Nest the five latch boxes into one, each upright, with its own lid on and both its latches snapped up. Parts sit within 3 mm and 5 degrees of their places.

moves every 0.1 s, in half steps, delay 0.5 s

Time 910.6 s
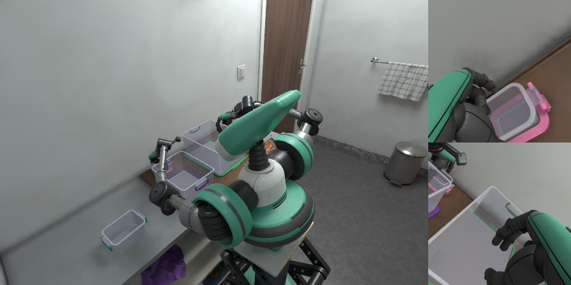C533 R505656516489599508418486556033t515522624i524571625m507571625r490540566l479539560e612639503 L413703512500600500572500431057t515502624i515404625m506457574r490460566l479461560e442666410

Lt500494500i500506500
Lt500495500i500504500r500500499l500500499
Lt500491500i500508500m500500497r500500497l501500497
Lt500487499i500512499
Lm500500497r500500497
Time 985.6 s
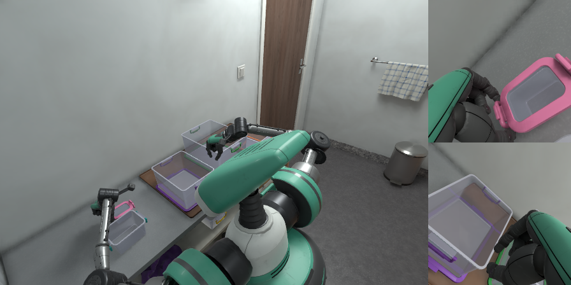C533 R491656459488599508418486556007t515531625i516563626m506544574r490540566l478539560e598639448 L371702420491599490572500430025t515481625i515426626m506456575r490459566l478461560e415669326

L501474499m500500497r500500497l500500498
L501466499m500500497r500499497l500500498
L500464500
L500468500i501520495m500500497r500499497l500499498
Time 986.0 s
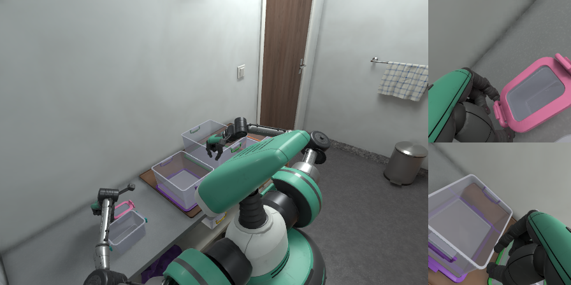C533 R491656459488599508418486556007t515531625i516563626m506544574r490540566l478539560e598639448 L371702420491599490572500430022t515479624i515427625m506456571r490460563l479461557e415669326

L500478500
L500488500m500500497r500499498l500499498
L500494500
hold
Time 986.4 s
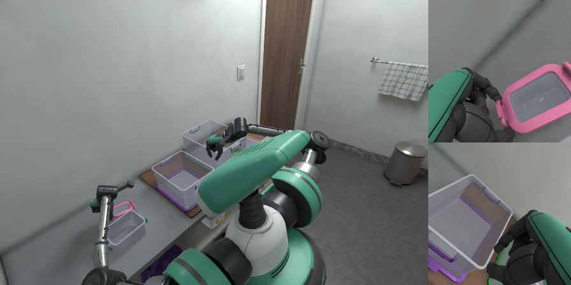C533 R491656459488599508418486556007t515531625i516563626m506544574r490540566l478539560e598639448 L371696420490599490572500430022t515479624i516428625m506456567r490459559l478460554e414667327

Lm500499499r500499499l500499499
hold
L500494500
L500484500
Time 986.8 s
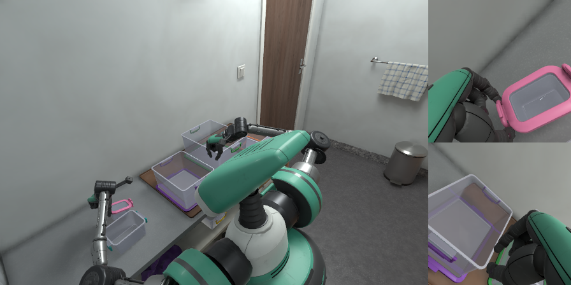C533 R491656459488599508418486556007t515531625i516563626m506544574r490540566l478539560e598639448 L371692420491599490572500430022t515479624i515428625m506456564r490458557l478459552e414666328

L500466500
L501450499
L503434497
L504422496500498500500
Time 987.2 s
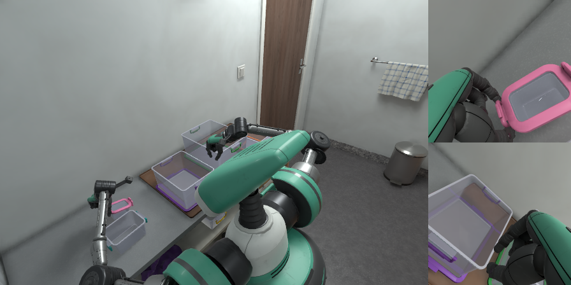C533 R491656459488599508418486556007t515531625i516563626m506544574r490540566l478539560e598639448 L371692420491599490572500430022t515479624i515428625m506455563r490457556l478458551e414666328

L510424485
L516436468500498500500e489476480
L523454449501496501500e486488457
R501498499 L533474434501494501500
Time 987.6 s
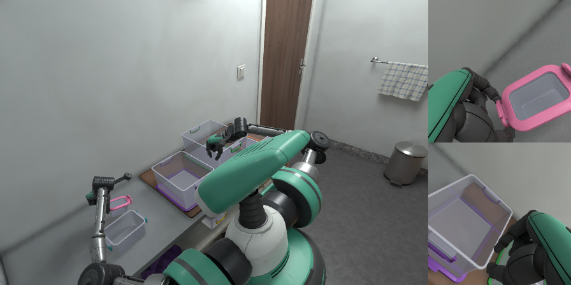C533 R491656459488599508418486556007t515531625i516563626m506544574r490540566l478539560e598639448 L371684420490599490572500431022t515479624i515428625m506455563r490457556l478458551e413662329

L539492426500492500500
L543510421499492499500
L540518427499494499500
L533522437500494500500
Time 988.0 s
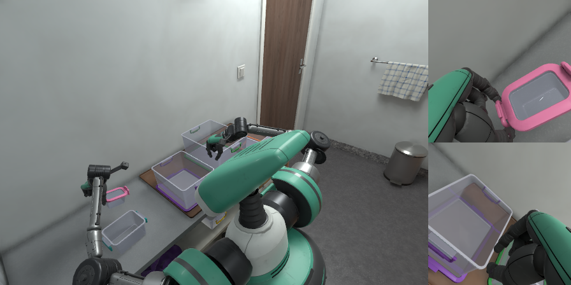C533 R491656459488599508418486556007t515531625i516563626m506544574r490540566l478539560e598639448 L374670415490599490573501432022t515479624i515428625m506455563r490457556l478458551e411657325

L523522452
L516518468499498499500
L512512483
hold
